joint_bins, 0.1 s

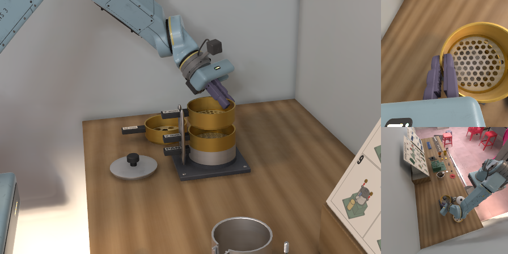R joints -49 51 -21 85 151 -64 136, 627 228 125, 47 -63 -61, -80 -60 1, 5. Torso joints 491. Camera 350 -822 552, 17 90 -41, 98 -20 -3

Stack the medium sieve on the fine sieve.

128 130 128 128 127 130 129 0 128
